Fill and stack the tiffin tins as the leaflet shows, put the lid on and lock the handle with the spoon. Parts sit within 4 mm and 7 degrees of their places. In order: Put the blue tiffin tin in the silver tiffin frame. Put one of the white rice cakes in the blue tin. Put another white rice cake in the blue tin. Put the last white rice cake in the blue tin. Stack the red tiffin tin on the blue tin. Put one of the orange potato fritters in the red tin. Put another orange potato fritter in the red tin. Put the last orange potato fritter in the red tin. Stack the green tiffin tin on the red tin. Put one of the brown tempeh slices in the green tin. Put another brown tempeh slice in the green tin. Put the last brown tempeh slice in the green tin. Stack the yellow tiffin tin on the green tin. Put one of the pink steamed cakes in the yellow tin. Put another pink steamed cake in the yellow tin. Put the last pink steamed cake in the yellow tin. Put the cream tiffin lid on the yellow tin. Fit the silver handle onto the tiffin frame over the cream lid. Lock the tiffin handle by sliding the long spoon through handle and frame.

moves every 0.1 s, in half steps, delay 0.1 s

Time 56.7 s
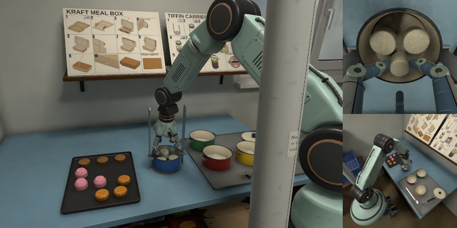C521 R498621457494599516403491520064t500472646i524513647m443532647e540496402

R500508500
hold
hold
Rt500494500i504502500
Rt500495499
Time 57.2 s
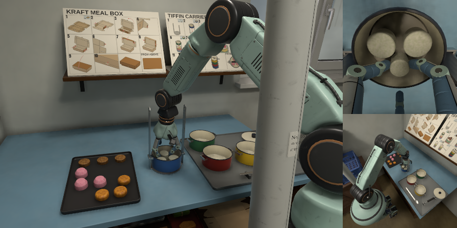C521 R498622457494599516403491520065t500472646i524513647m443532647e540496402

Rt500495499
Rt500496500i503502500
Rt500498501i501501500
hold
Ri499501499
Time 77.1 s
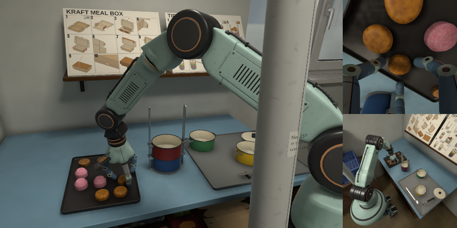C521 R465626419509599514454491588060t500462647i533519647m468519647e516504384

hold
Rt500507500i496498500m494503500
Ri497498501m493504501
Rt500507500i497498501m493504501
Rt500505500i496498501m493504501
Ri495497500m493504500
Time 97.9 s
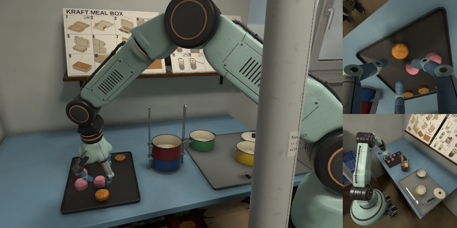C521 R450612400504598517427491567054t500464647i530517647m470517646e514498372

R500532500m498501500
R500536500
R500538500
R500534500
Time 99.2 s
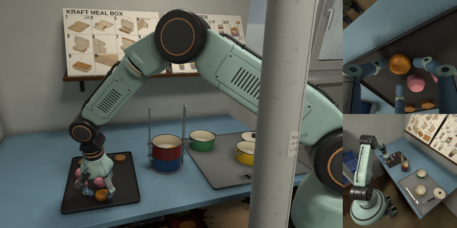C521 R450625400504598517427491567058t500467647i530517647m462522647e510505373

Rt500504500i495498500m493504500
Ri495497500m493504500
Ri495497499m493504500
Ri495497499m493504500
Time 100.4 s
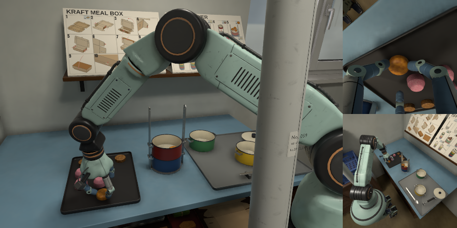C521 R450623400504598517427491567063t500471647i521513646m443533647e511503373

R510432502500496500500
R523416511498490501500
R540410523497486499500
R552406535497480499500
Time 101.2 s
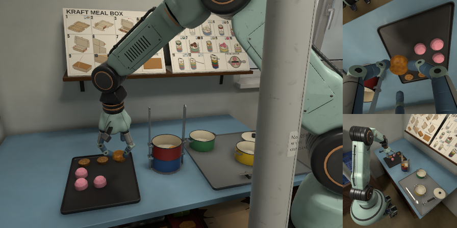C521 R467587410499599515414491550063t500472647i521512646m443533647e537477373

R562404542498474501500
R563404541498476501500
R565406544497476499500
R561418553497478499500
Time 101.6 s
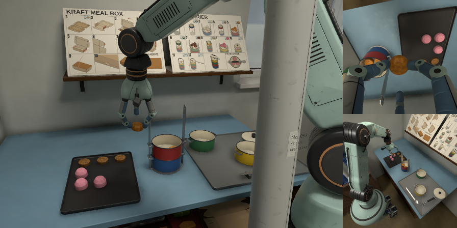C521 R481566419495599514406491532063t500472647i521512646m443533647e553468370

R554436563500482500500
R548460583500488500500
R545484600
R540500607
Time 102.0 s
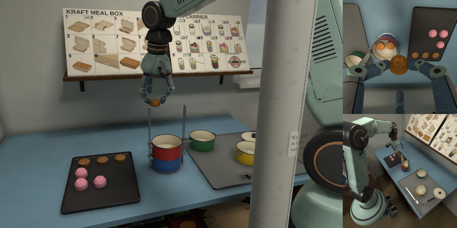C521 R492554435493599512403490521062t500472647i521512646m443533647e558467374

R535506603502500499500
R525506577
R517504550
R508502523
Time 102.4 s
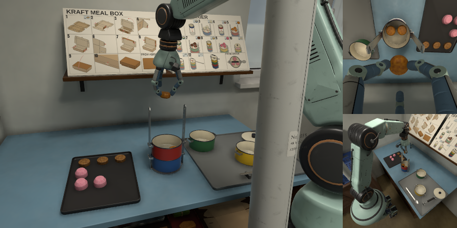C521 R498555455493599512403491521062t500472647i521512646m443533647e556472383

hold
R500500500
hold
R498504501
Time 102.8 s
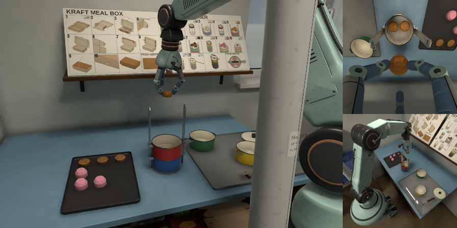C521 R499555456493599512403491521062t500472647i521512646m443533647e556472383

R497524499
R495548498
R495570498
R499586498
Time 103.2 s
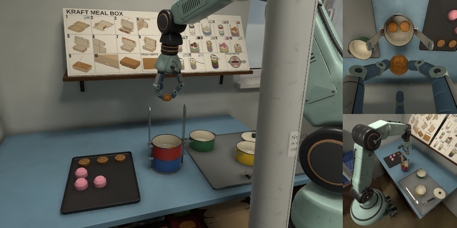C521 R498562456493599513403491521062t500472647i521512646m443533647e554474385

R501592497
R499590498501500502500
R499588498
R502588499
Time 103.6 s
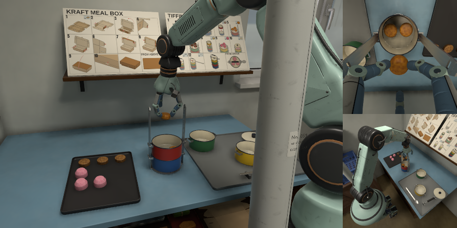C521 R498582456493599513403490521062t500472647i521511646m443533647e550479390

R502586499
R500580500
R500566500
R499552503
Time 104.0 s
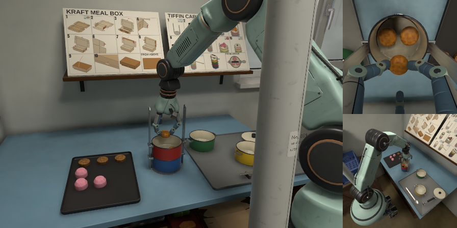C521 R498600456493599512403490521062t500472647i521511646m443533647e546486396

R499540503
R501534502
R500524500
R500516500
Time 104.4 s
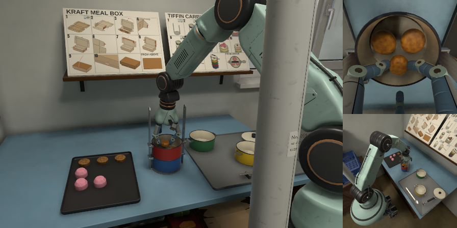C521 R498609456493599513403490521062t500472647i521511646m443533647e544490399

hold
R500502500
hold
hold
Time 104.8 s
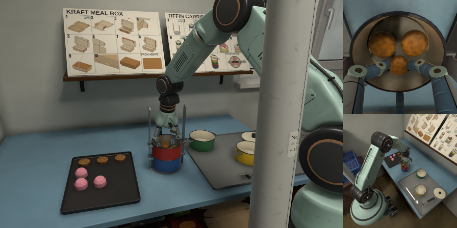C521 R498610456493599513403490521062t500472647i521512646m443533647e544490399

Rt500494500i504502500
Rt500495499i503502499
hold
Rt500495499i504503500
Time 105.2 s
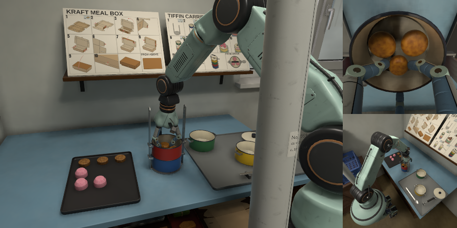C521 R498610456493599513403490521067t500468647i523513646m443533647e544490399

Rt500497500i503502501
Rt500499501
hold
Rt500501500
hold
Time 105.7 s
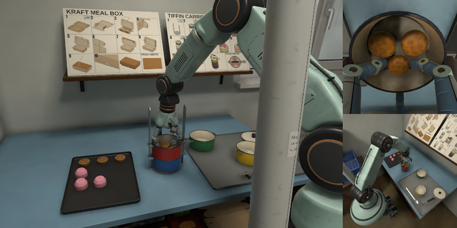C521 R498610456493599513403490521071t500466647i526515647m443533647e544490399

hold
R500482500
R500460500
R500432500
R500412500
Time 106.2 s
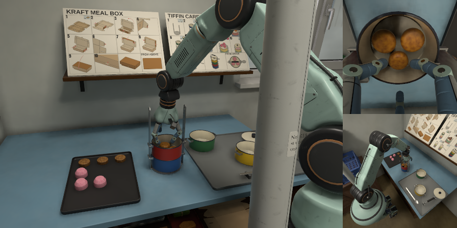C521 R498602456493599513403490521071t500466646i526515647m443533647e546486396

R500400500
R500396500
R500396500
R500396500
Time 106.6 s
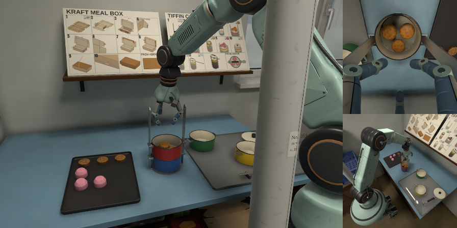C521 R498580456492599513403490521071t500466646i526515647m443533647e551478389

R500398500
R500402500
R500424500
R500450500
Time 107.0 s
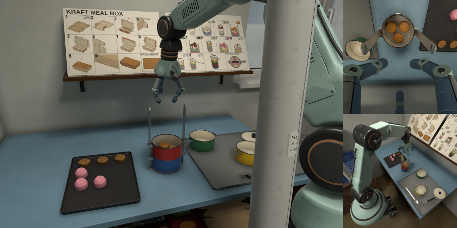C521 R498559456492599513403490521071t500466646i526515647m443533647e555473383

R500476500
hold
hold
R505512515497498499500t500487500i515509500m516491500
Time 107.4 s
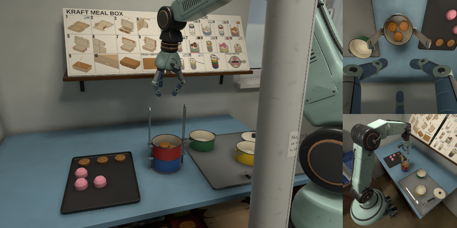C521 R498556456493599513403490521071t500466646i526515647m443533647e556473383

R513526532497496499500t500475500i525515500m505497500
R524546555496494497500t500465500i534520500m493504500
R535562574496492497500t500473500i529517499m483510499
R545574581496490495500t500484500m486508499
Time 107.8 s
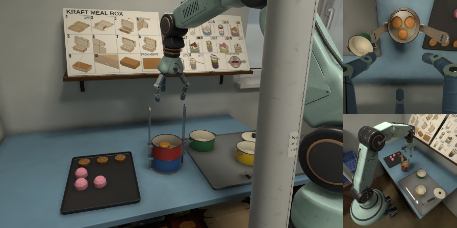C521 R503565467494599509402492517118t500433647i557533648m442534647e553479392

R552580577496490495500t500490499
R564580560496490495500
R578580543496488495500
R588580532496488495500t500500501
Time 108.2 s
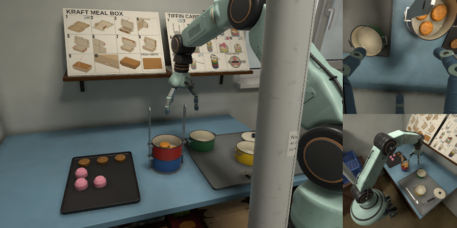C521 R516583481497600505400497508135t500423646i565538646m435537646e555490405

R592580525496490497500t500501500
R590578522495490498500
R580570520496492495500
R560554516496494497500
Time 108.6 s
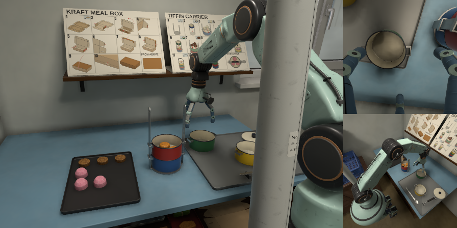C521 R536600486499600501400499501135t500425646i565538646m435537646e561497413

R542536509499494498500
R521516503499498498500
hold
hold
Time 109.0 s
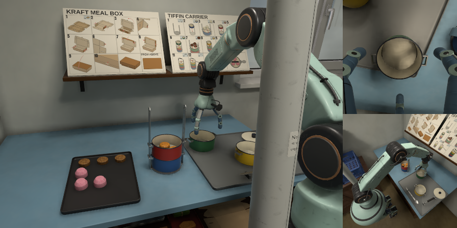C521 R541605487500600499400500499135t500425646i565538646m435537646e563499416

hold
R499512503
R499526503502502499500
R499536503502504499500
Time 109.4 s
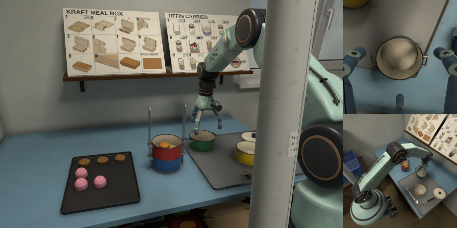C521 R541607488500600500400500499135t500424646i565538646m435537646e562501416

R499542503500506500500
R501546502
R500544500
R500536500
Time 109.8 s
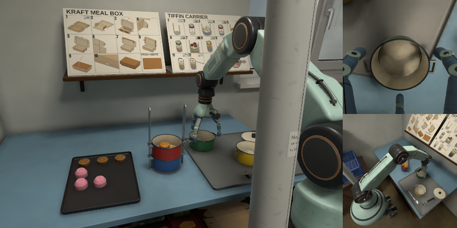C521 R541617488500600500400500502135t500424646i565538646m435537646e561506419

R500530500
R500516500
R500504500
hold
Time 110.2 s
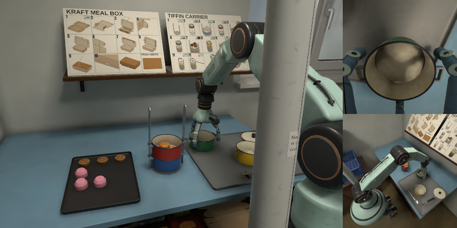C521 R541621488500600500400500502135t500424646i565538646m435537646e561508421

hold
Rt500506500i494496500m506497500
Rt500512500i489493500m511494500
Rt500512500i489494500m511494500
Rt500508500i495497500m505497500
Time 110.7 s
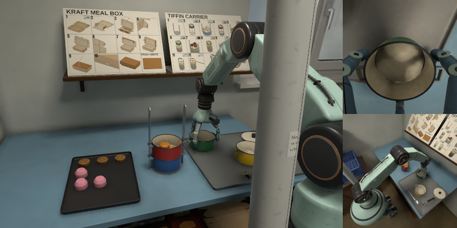C521 R541621488500600500400500502116t500434646i557533646m443533646e561508420

Rt500499501
Rt500501502i489494502m511493502
Rt500509502i480488501m520488501
Rt500515502i475486500m525486500
Rt500516501
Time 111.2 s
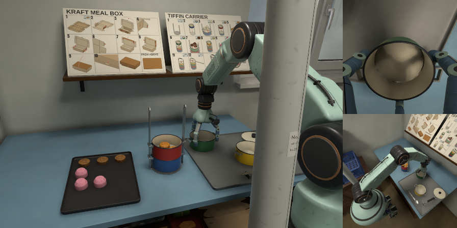C521 R541621488500600500400500502113t500433647i555531647m445531647e561508420

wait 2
R500482500
R497460499
R492430497
R482406495500502500500i479488499m523485499
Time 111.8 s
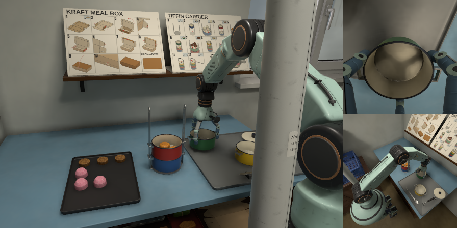C521 R541615488500600500400500502112t500433647i554530647m446533647e562503418

R462396489500504500500m522483499
R445400482500504500500
R432402479499506498500t500517502i482489500m521482500
R425406478497508499500
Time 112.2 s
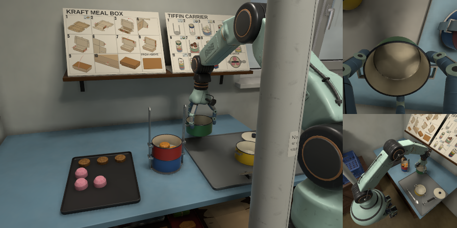C521 R532593485500600500400500505112t500432647i552530647m446533647e558493410

R423408477498508501500
R424408476498508501500m521482499
R423406477500508500500
R424410476500508500500i483489499m520481499
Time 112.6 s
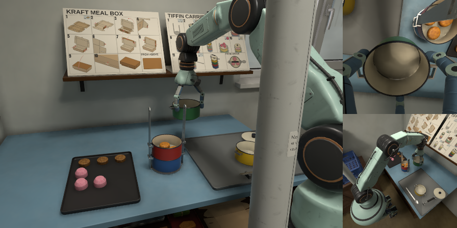C521 R515573479500600499401500511112t500431647i552529647m445532647e553490404

R427414468498506501500
R436422457498506501500
R451440439500508500500
R466456423500508500500t500518501i485489499m520481499
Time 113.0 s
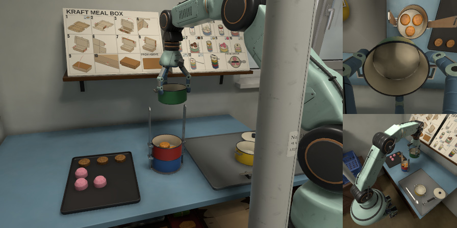C521 R500555471500600499401500517112t500430647i552529647m444531647e548486398

R483474431
R494486450498502501500
R498496477498502501500
Rt499518502i486489500m520481499
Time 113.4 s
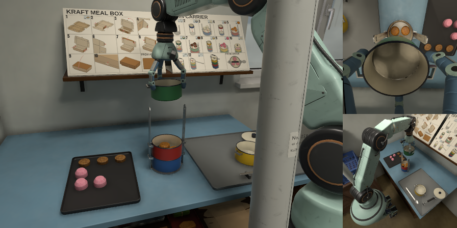C521 R497550458500600499402500520112t500430647i551528647m444530647e550479390

hold
hold
R504502485499498503500t499518502i487489500m520481499
R506506471500494504500
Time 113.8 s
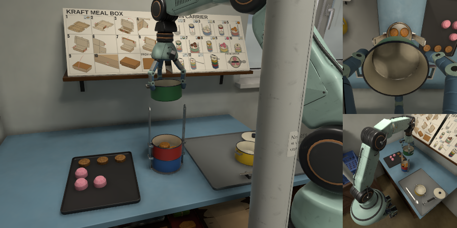C521 R497550457500600499402500520113t500429647i551528647m444530647e551478389

R509508458500492504500
R510512455501492506500t499519502i488489500m519480499
R507524468
R504534485499498503500
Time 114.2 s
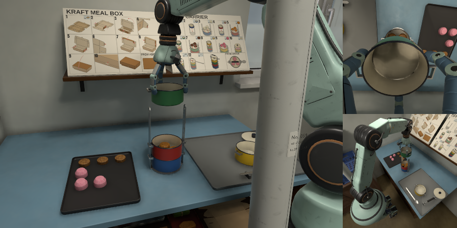C521 R499553449496600499401496515113t500429647i552528647m444529647e555473383

R500542496t499519502i489489500
R500542500
R500536500t499519502i490489500
R501528497t499519502
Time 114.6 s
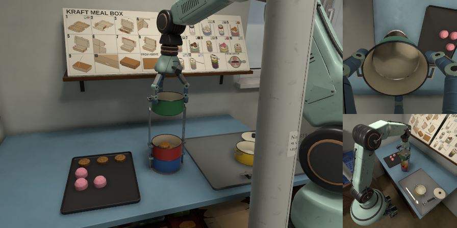C521 R499562448495600499401495515113t500429647i552527647m444529647e555474385

R500516500t499519502
Rt499519502i490489500
Rt498519502
Rt498519502i491489500m519481499
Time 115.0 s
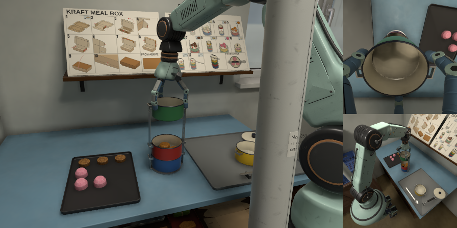C521 R499565448495600499401495515113t500429647i552527647m444529647e554474385

Rt498519502
R500504500t498519502
R500508500t498520502
R499510498t498520502m519481499
R499508498t498520502
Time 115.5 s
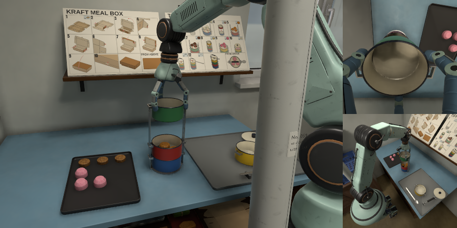C521 R499567448495600499401495515113t500429647i553526647m444529647e554474385

R500506500t498520502
Rt498520502
Rt498520502i491490500
Rt498520502
R500500500t498520502
R500508500t498520502m519481499
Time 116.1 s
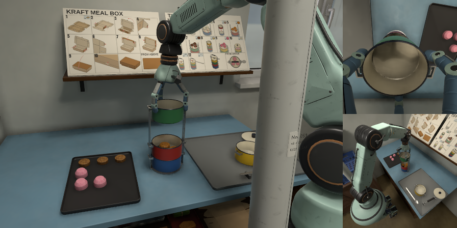C521 R499568448495600499401495515113t500429647i553526647m445529647e554475386

R500520500t498520502
R500544500t498520502
R500564500t498520502i491490500
R500576500t498520502
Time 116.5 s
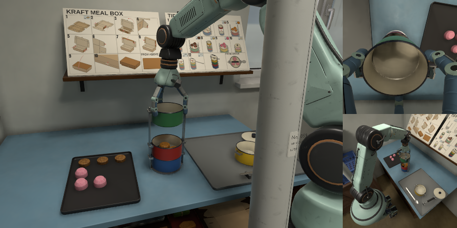C521 R499575448495600499401495515113t500429647i553526647m445529647e552477388

R500572500t498520502
R499556498t498520502i491490500
R499534498t498520502
R502518499t498520502
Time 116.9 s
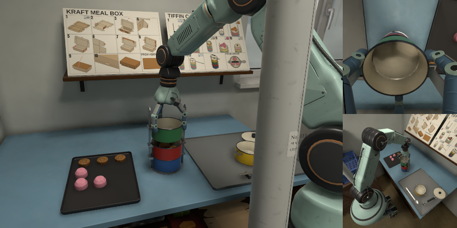C521 R499589448495600498401495515113t500429647i553526647m445529647e549481392

Rt498520502
R500498500t498520502
Rt498520502
Rt498520502i491491500
Rt498520502
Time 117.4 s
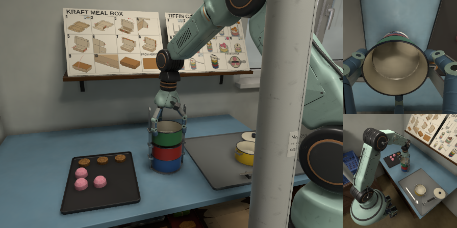C521 R499590448495600499401495515113t500429647i553525647m445529647e549481392

R500502500t498520502
R503506501t498520502
R503508501t498520502
R502510499t498520502
R500510500t498520502
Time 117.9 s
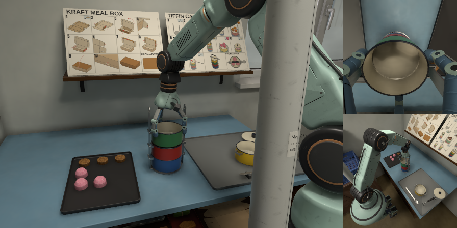C521 R499592448495600499401495515113t500429647i553525647m445529647e549482392

R500510500t498520502
R500508500t498520502
R500498500t498520502m519481499
R500498500t498520502
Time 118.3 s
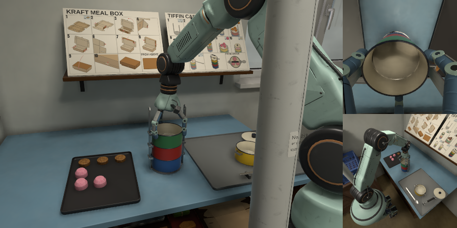C521 R499593448495600499401495515113t500429647i554525647m445529647e548482393

Rt498520502
Rt498520502i491492500
Rt498520502
Rt498520502
Rt498517503i492493500m519485500
Rt499508502i496497500m508492501
Rt500499500i501500500m499500500
Rt500498499i502501500m497501500
Rt500496499i504502500m496502500
Rt500490499i514510500m489507500
Rt500492500i513512499m488508499
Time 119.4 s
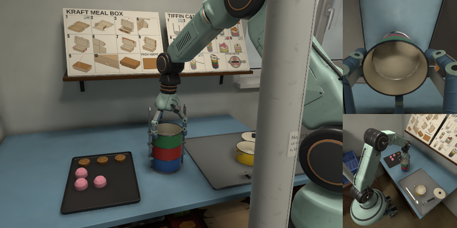C521 R499593448495600499401495515120t500425646i557527647m442532647e548482393

R500502500t500497500m492506499
Rt500502501i503505499
Rm500501500
hold
